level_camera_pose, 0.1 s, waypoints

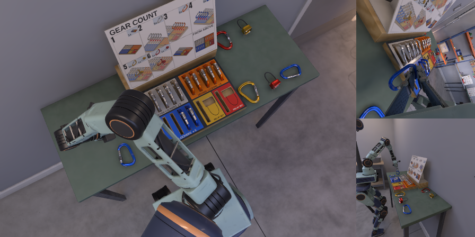R -156 1014 347, 72 54 44, 56 -82 8, 8. Base. Camera 1143, 0 95 32, 100 0 0
R461753337572554544556418508008 B500500500

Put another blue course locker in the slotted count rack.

R474754340561557554519422560000
